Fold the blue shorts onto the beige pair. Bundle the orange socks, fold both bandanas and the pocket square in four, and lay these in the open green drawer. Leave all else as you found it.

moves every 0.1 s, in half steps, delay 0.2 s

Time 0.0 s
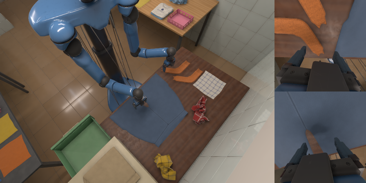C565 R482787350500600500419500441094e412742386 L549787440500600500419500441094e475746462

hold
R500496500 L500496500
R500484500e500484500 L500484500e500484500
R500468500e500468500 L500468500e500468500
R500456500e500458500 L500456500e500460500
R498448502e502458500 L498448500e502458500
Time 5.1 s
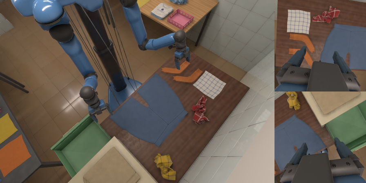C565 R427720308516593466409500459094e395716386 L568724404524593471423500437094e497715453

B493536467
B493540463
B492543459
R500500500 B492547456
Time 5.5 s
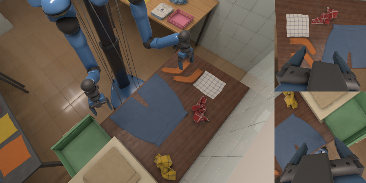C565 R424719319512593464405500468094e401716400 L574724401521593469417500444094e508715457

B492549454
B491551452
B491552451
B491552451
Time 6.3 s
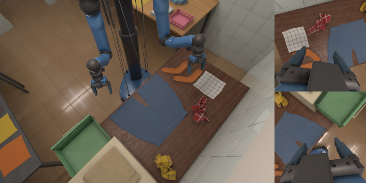C565 R422719352502593462400500496094e422716436 L589724388511593464405500470094e541715460

B493539463
B493534468
B494529473
B495523478
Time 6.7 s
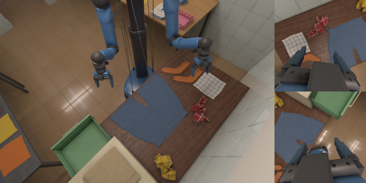C565 R424719365497593462400500507094e433716448 L594724381507593463402500481094e555715458

B496517483
B498511490
B499505496
hold
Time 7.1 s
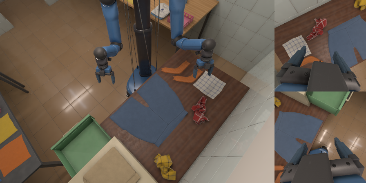C565 R426719371495593462401500513094e439716453 L596724378505593463401500487094e561715457

hold
hold
hold
hold
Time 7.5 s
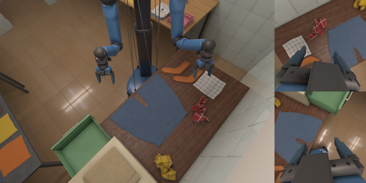C565 R425719371495593463401500513094e439716453 L595724378505593463401500487094e561715457

hold
hold
hold
hold
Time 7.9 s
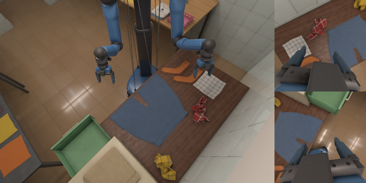C565 R425719371495593463401500513094e439716454 L596724378505593463401500487094e561715457

hold
R500506500 L500504500
R500516500e500516500 L500516500e500516500
R500528502e500532498 L500530502e500532498
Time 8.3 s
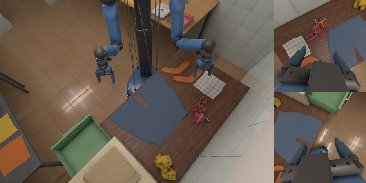C565 R425720371495593463401500513094e439716454 L596724378505593463401500487094e561715457

R500540502e500542500 L500540500e500542500
R500548498e500542504 L500548498e498542504
R500548498e500542504 L500548500e498542504
R500546502e500542504 L500546502e498542502
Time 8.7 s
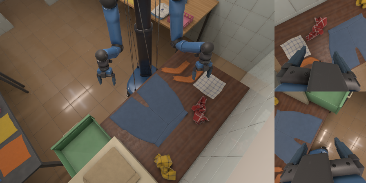C565 R425728371495593463401500513094e439724454 L596733378505593463401500487094e560723458

R500542502e500542502 L500542502e500542500
R500540500e500542500 L500540502e500542500
R500538500e500540498 L500540500e500540500
R500540500e500540500 L500540500e500540500
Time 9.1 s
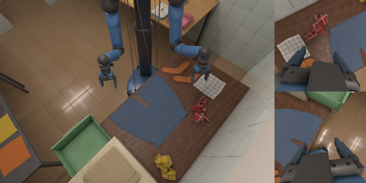C565 R425738371495593463401500513094e439733455 L596743378505593463401500487094e560732458

R500540500e500540500 L500540500e500540500
R500540500e500540500 L500538500e500540500
R500536502e500540498 L500536500e500540498
R500538502e500540500 L500540500e500540500
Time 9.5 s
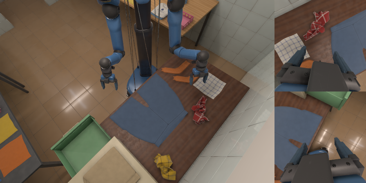C565 R425747371495593463401500513094e439742455 L596752378505593463401500487094e560741458

R500538500e500540498 L500538500e500540500
R500538500e500540498 L500538500e500540500
R500534500e500540494 L500532500e502540496
R500524500e499536490 L500524502e504536494
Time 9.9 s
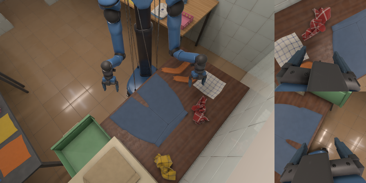C565 R425756371495593463401500513094e439751455 L596760378505593463401500487094e560750458

R500510500 L500510500
hold
hold
hold
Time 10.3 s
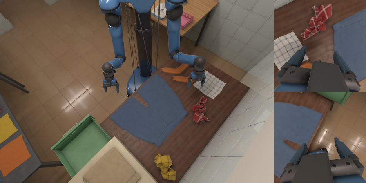C565 R425759371495593462401500513094e439755453 L596763378505593463401500487094e561754457

hold
R518504501500496500462 L496502494500498500462
R538510501502492500500 L491502487502494500500
R560514504502486500500 L488502479504490502500
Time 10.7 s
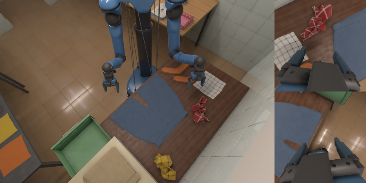C565 R427759371496593463401500512094e439755454 L595764377505593463401500486094e561754457

R577518507502482500500 L486504473504488502500
R585520508502480502500 L484506471504486502500
R585520508502480500500 L482506469506484502500
R583520508504480500500 L482506469506484504500
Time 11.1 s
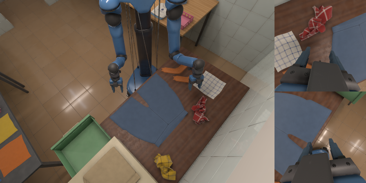C565 R442763372499593464400499499056e442756457 L592765372507594466403499477056e561753453

R583520510504478500500 L482508469504486504500
R583522512502478500500 L484510469504486502500
R581522516502478500500 L484510469506484502500
R582520520504478500500 L482510469506484502500
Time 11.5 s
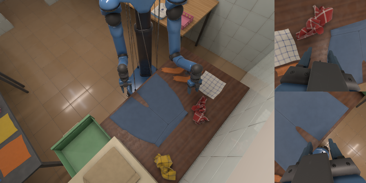C565 R461768374504594466401499483056e445756459 L589767365509595471406499466056e561751446

R582522522504476500500 L482512469506482502500
R578524525504474500500 L482514469506482504500
R576524531504474500500 L484514469506482504500
R575524537504474498500 L484516469506482502500
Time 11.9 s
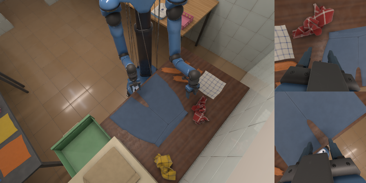C565 R478773379509595470406498466056e447756461 L585769358511597478411499454056e560749440

R571524543504474500500 L484516469506482502500
R567526547506480502500 L482518469506486504500
R566526550508486503500 L482522469506490506500
R562526552510488505500 L482524469507492508500
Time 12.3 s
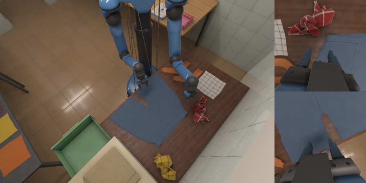C565 R494778388513596476414499450056e448757463 L581773351512598485418501443056e559745433

R562526552511488507500 L484526469507492508500
R560528556509488507500 L484530469506492506500
R556528558508486505500 L484534469506492506500
R550526563510486505500 L482536471507492508500
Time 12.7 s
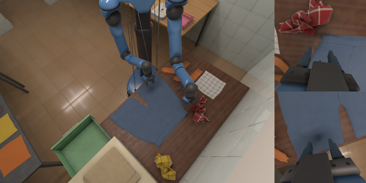C565 R508784400510598483419498442056e451756463 L577779344508599491422500437056e559741426

R549526565510488505500 L484538473507492508500
R543526567511488507500 L486540473506492506500
R537526570511488507500 L486540473506492506500
R528520558508490503500 L490534479506494506500
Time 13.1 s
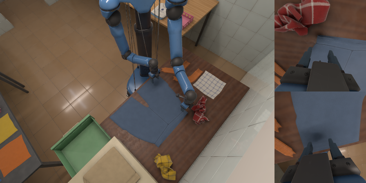C565 R519790414506599491425499434056e454756464 L574788338503600497426500433056e559736418

R517514541506492502500 L493524486504496504500
R506506522 L496512494
L498502500
hold
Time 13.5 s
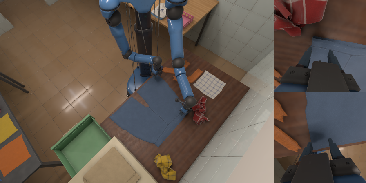C565 R523794423504600496429500430056e454756465 L572794334500600501428501430056e560731413

hold
R502518502502500502500 L502520500500498502500
R502526504504500504500 L504538500
R502516502 L504528500
